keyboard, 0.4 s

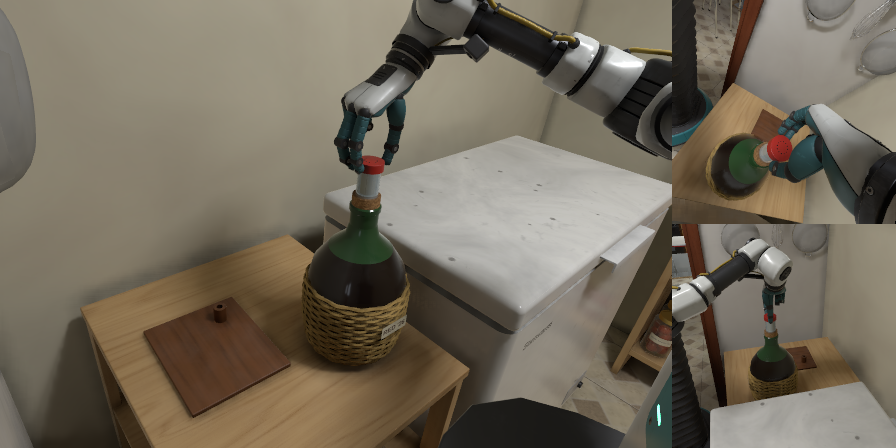R 71 243 630, 1 100 -2, -83 0 -56, 44, tips 14 16 125, 23 74 125, 6 75 126, -10 43 56, -22 41 51. Base. Camera 608, 4 49 87, 100 -7 0

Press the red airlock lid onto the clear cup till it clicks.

> d1 r38 s4 z40 thumb 0 -14 0 index 0 16 0 middle 0 17 0 ring 0 -2 7 little 1 -3 4
